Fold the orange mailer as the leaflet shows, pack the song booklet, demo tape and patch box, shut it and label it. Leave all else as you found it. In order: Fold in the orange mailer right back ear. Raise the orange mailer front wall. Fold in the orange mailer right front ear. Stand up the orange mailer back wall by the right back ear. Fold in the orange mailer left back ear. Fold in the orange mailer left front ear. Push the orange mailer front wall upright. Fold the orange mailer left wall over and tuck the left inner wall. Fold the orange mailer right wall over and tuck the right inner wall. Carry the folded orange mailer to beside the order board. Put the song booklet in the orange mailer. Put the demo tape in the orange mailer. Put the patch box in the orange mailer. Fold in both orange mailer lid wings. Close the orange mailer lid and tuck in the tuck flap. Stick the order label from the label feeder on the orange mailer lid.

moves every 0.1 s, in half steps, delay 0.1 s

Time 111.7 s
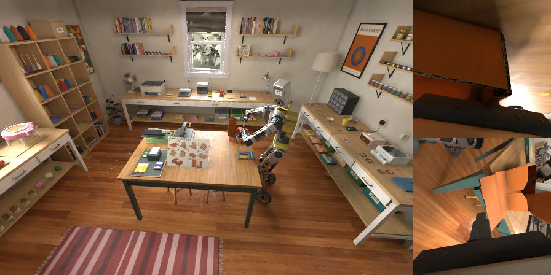C534 R631803760465565432471424442000e704735763 L583804675452583528455504411009e604742590

R484504472e498498501 L498516494512500502500
R471500452498500501508e498498501
R471474454493500503500 L499518498493500509500
R481448465489498505500 L499518498487500514500
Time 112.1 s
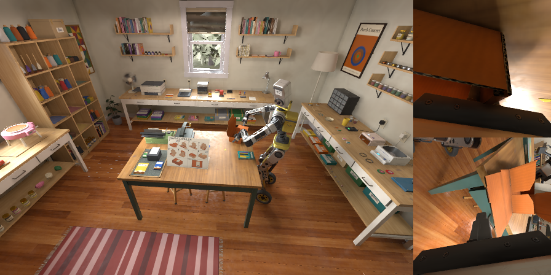C534 R627803753465564431471423443006e704735763 L583804675455583533455510411009e604741587

R481440465486498508500 L499518498483500516500
R476448454484500509522 L499518498485502515500
R471458447488502507500 L499518498490502513500
R468466440493504505515 L499518498497500508500
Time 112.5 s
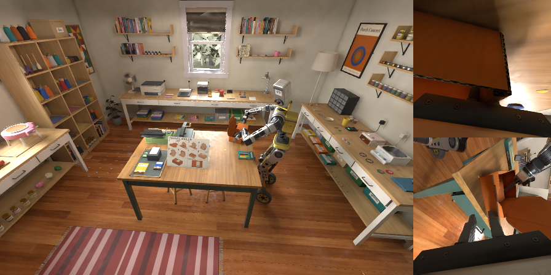C534 R623791745462554425476416451028e706734764 L583804675450583523454497411010e603742592

R466478436502506504500
R468486435507508501500e504490505
R467498434513512501500e498488505
R467506438519516503500
